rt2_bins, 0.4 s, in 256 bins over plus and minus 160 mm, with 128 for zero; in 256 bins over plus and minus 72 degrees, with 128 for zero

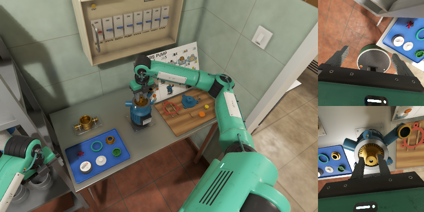R 609 -378 203, 1 0 -100, -33 -94 0, 33. L 608 156 205, 0 0 -100, 0 -100 0, 110. Base. Camera 155 158 996, 34 -54 -77, -78 -62 9

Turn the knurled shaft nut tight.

0 128 128 128 128 128 154 254 128 128 128 128 128 128 0 128 128 128
